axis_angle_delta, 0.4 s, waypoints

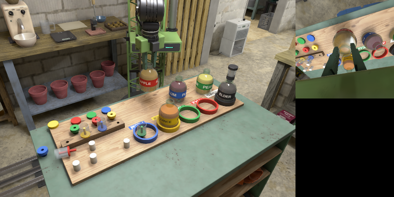R 774 -55 187, -1 -1 -100, -47 88 0, 32. Base. Camera 1640 -140 638, -81 8 -58, 8 100 2

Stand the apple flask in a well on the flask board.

position: 1.3 5.0 8.2; rotation: -0.20 -0.97 0.16 0.2; gripper: 0.0
base: 0.0 0.0 0.0
